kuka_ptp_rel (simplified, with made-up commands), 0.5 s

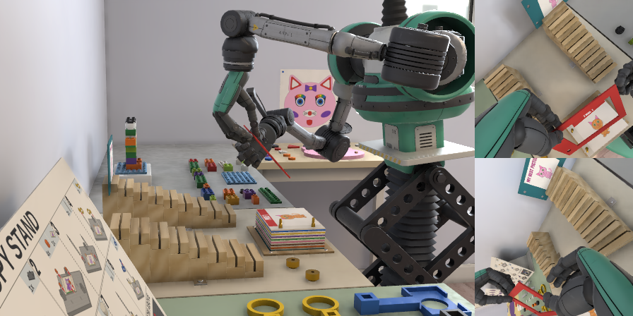R joints 10 26 -35 128 37 -42 115, 413 76 201, 10 99 10, 76 -1 -65, 15, tips 15 32 124, 21 61 126, 4 61 126, -12 62 122, -28 64 109. L joints 93 59 -76 102 94 -96 38, 447 227 242, -59 -3 -81, -81 13 58, 0, tips 15 -38 124, 20 -52 126, 4 -52 124, -13 -50 122, -28 -50 109. Torso joints 245. Base. Camera 664 1334 391, -17 -97 -17, -99 17 1

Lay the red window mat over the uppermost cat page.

R: PTP_REL {A1 0.11, A2 -7.08, A3 -3.27, A4 -0.03, A5 -10.55, A6 -4.53, A7 4.67}
R: GRIP(4.6)
R: SET_thumb({thumb_x 0.1, thumb_y 4.7, thumb_z 0.1})
R: SET_index({index_x 0.0, index_y -6.1, index_z 0.0})
R: SET_middle({middle_x 0.0, middle_y -6.4, middle_z -0.5})
R: SET_ring({ring_x 0.0, ring_y -5.3, ring_z 0.2})
R: SET_little({little_x 0.1, little_y -5.2, little_z 0.0})
L: PTP_REL {A1 0.08, A2 -0.04, A3 0.03, A4 0.04, A5 0.02, A6 -0.08, A7 0.09}
L: SET_middle({middle_x 0.2, middle_y -0.9, middle_z 0.3})
